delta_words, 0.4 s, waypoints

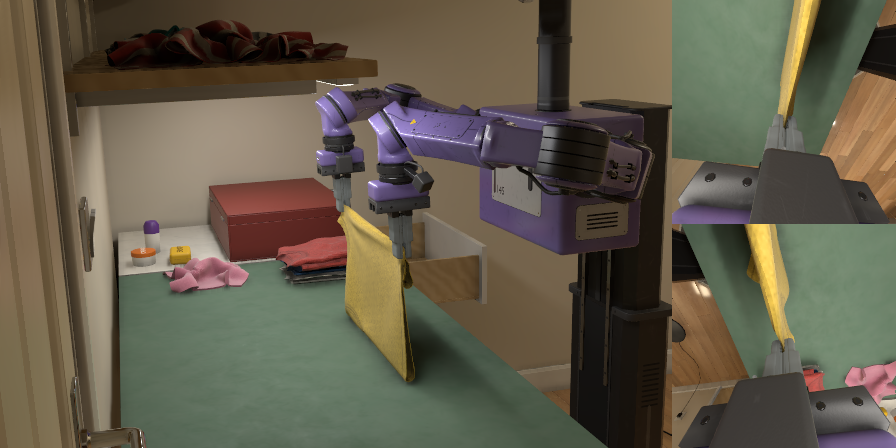R 2 375 1828, 3 100 1, -97 4 -24, 4. L 99 375 1427, 4 100 1, 97 -4 24, 5. Base. Camera 1398, -1 22 97, 100 4 0

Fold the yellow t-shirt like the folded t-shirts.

R left 55 down 62 near 13 tipright 1 open 2 L left 55 down 63 near 14 tipright 1 open 2 B500500500
